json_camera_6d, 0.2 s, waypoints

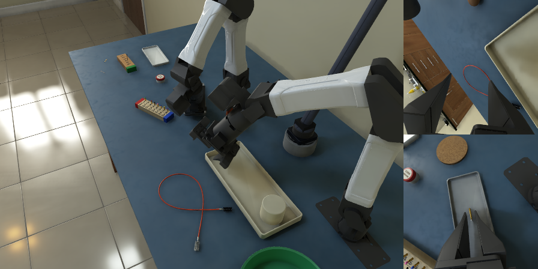R -25 -151 1174, 1 20 98, 100 0 -1, 17. L 12 34 885, -60 57 56, 71 70 5, 75. Camera 1530, 0 -73 -69
{"right": {"position": [-0.025, -0.151, 1.174], "rotation": [0.005, -0.979, 0.202, 1.000, 0.003, -0.007], "gripper": 0.017}, "left": {"position": [0.012, 0.034, 0.885], "rotation": [0.360, -0.432, 0.827, 0.714, 0.698, 0.054], "gripper": 0.075}}

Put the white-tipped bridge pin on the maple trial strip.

{"right": {"position": [-0.026, -0.151, 1.175], "rotation": [-0.016, -0.980, 0.196, 1.000, -0.015, 0.006], "gripper": 0.017}, "left": {"position": [0.013, 0.034, 0.885], "rotation": [0.359, -0.432, 0.827, 0.715, 0.697, 0.054], "gripper": 0.075}}
